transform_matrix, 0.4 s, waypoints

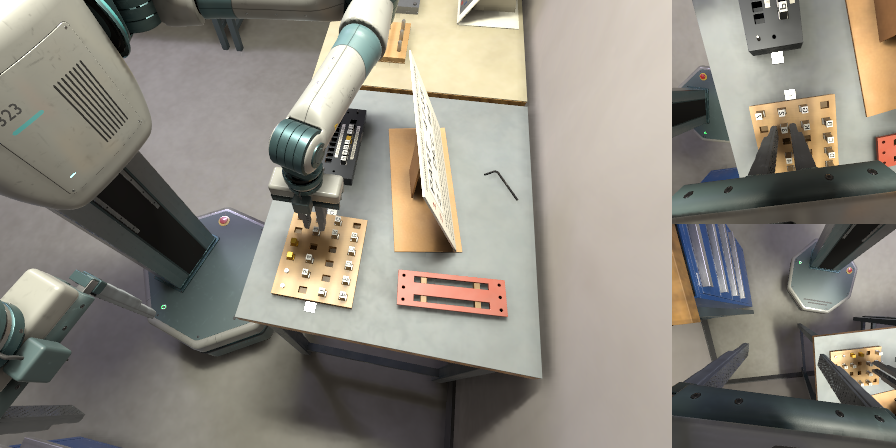R 393 -262 1074, 0 0 -100, 0 100 0, 128. L 472 113 860, 0 0 -100, 97 26 0, 22. Base. Camera 701 -162 1540, -24 38 -89, 89 44 -5
right matrix: -1.000 0.000 -0.002 0.393 0.000 1.000 0.000 -0.262 0.002 0.000 -1.000 1.074; gripper: 0.128
left matrix: -0.258 0.966 -0.004 0.472 0.966 0.258 0.002 0.113 0.003 -0.003 -1.000 0.860; gripper: 0.022
base: 0.000 0.000 0.000

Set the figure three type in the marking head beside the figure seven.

left matrix: -0.258 0.966 0.000 0.473 0.966 0.258 -0.001 0.113 -0.001 0.000 -1.000 0.833
